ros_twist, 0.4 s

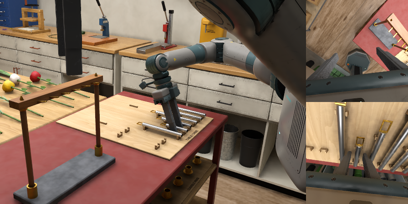R 406 -383 26, -35 17 -92, -43 -90 -1, 38. L 620 205 418, 0 0 -100, 42 -91 0, 128. Base. Camera 431 755 550, 6 -94 -35, -100 -8 5

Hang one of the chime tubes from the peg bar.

right_twist: {linear: {x: -0.001, y: 0.001, z: 0.000}, angular: {x: 0.00, y: 0.01, z: 0.00}}
right_gripper: {position: 0.000}
left_twist: {linear: {x: 0.000, y: 0.000, z: 0.000}, angular: {x: 0.00, y: 0.00, z: 0.00}}
left_gripper: {position: 0.128}
cmd_vel: {linear: {x: 0.000, y: 0.000}, angular: {z: 0.000}}
